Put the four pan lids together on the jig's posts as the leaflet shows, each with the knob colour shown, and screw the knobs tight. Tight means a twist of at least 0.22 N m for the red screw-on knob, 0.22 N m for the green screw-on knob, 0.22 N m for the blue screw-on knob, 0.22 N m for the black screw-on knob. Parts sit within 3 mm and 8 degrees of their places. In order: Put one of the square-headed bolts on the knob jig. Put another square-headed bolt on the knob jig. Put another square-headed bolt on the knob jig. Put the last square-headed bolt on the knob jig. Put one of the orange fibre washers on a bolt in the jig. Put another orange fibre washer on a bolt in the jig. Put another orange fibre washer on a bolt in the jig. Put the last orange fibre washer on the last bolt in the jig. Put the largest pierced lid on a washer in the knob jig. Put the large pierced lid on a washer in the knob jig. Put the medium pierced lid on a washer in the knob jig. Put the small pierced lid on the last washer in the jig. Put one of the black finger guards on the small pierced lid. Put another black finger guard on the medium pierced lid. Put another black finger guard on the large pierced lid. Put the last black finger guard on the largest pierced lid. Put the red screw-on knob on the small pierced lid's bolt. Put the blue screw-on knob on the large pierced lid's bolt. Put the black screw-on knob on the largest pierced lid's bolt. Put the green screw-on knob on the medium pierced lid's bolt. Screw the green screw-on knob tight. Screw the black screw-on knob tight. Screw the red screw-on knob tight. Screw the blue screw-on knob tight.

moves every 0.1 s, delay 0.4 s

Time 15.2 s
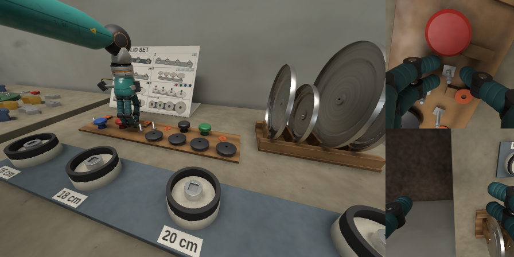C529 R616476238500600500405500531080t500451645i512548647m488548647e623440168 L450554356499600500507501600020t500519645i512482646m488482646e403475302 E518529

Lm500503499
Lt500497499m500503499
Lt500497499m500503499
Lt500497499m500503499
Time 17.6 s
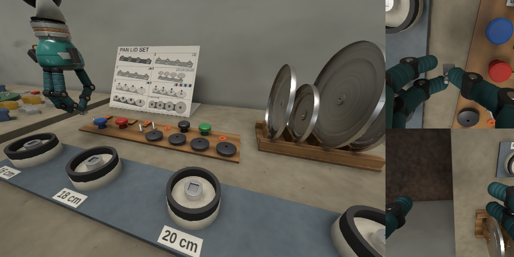C529 R616476238500600500405500531080t500451645i512548647m488548647e623440168 L423533335500600495525505597004t500507641i512479647m488491644e379458283 E518529

L484507487499503500500
L493505494499502500500
hold
hold
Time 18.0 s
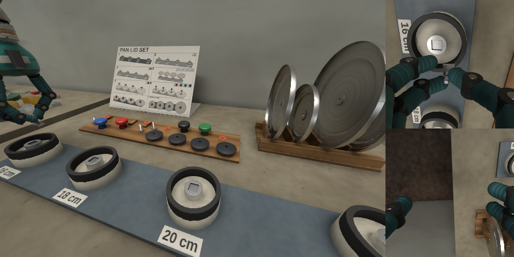C529 R616476238500600500405500531080t500451645i512548647m488548647e623440168 L407535321499600491535508593004t500507641i512479647m488491644e369451268 E518529

L500500500
hold
L499502500
L499505500500501500500
L499506500
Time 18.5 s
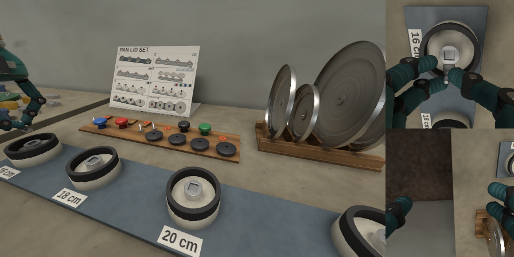C529 R616476238500600500405500531080t500451645i512548647m488548647e623440168 L404536319499600491537509592004t500507641i512479647m488491644e368449265 E518529

L499506500499501500500
L499505500499502500500
L499505499
L498505499500501500500
L499506500500502500500
